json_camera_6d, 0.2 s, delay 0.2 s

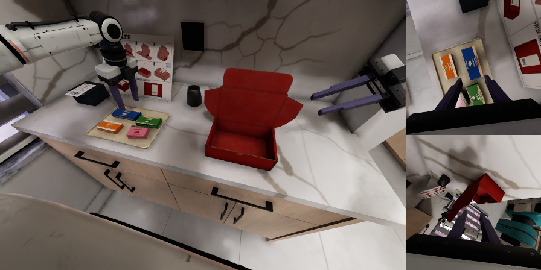R 329 -88 378, -90 27 34, 16 93 -32, 39. L -313 -138 573, -17 62 76, 40 -66 63, 68. Base. Head 16 48. Camera 1346, 0 -67 -74
{"right": {"position": [0.329, -0.088, 0.378], "rotation": [0.400, 0.241, 0.884, 0.157, 0.933, -0.325], "gripper": 0.039}, "left": {"position": [-0.313, -0.138, 0.573], "rotation": [-0.898, -0.417, 0.139, 0.404, -0.662, 0.631], "gripper": 0.068}, "base": [0.000, 0.000, 0.000], "head": [0.280, 0.834]}

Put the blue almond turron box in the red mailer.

{"right": {"position": [0.328, -0.114, 0.373], "rotation": [0.127, 0.584, 0.801, -0.175, 0.808, -0.562], "gripper": 0.039}, "left": {"position": [-0.362, -0.154, 0.591], "rotation": [-0.943, -0.331, 0.022, 0.266, -0.714, 0.648], "gripper": 0.068}, "base": [0.000, 0.000, 0.000], "head": [0.280, 0.834]}
